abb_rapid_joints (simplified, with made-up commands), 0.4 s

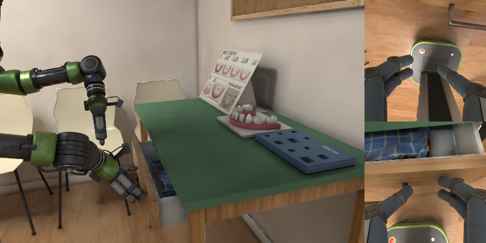R joints -8 -28 101 56 -44 49, 393 -125 729, 65 1 -76, 2 -100 0, 38, tips 0 -28 145, 12 28 147, -12 27 147. L joints -8 -23 121 39 -91 102, 310 121 811, -1 1 -100, 2 -100 -1, 38, tips 0 28 146, 12 -27 147, -12 -27 147. Torso joints 642. Base. Camera 333 -838 1147, 26 92 -30, 96 -28 -4
T_ROB_R: MoveAbsJ [-7.6,-28.4,101.1,56.2,-44.4,49.3], v10, fine, tool0;
T_ROB_R: g_MoveTo 38.1;
T_ROB_R: Set_thumb [0.0,-28.0,145.4];
T_ROB_R: Set_index [11.5,27.6,146.5];
T_ROB_R: Set_middle [-11.5,26.9,146.5];
T_ROB_L: MoveAbsJ [-7.5,-23.0,121.0,39.2,-91.0,102.1], v10, fine, tool0;
T_ROB_L: g_MoveTo 37.8;
T_ROB_L: Set_thumb [0.0,28.1,145.7];
T_ROB_L: Set_index [11.5,-26.9,146.6];
T_ROB_L: Set_middle [-11.5,-26.8,146.8];
Set_torso [642.4];
Set_base [0.0,0.0,0.0];

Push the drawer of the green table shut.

T_ROB_R: MoveAbsJ [-6.6,-24.2,95.6,61.7,-41.7,40.8], v100, fine, tool0;
T_ROB_R: g_MoveTo 38.4;
T_ROB_R: Set_thumb [0.0,-28.1,145.4];
T_ROB_R: Set_index [11.5,28.0,147.1];
T_ROB_R: Set_middle [-11.5,26.5,146.4];
T_ROB_L: g_MoveTo 37.9;
T_ROB_L: Set_thumb [0.0,27.8,145.7];
T_ROB_L: Set_index [11.5,-26.5,146.5];
T_ROB_L: Set_middle [-11.5,-26.4,146.7];
Set_base [0.0,-0.1,0.0];
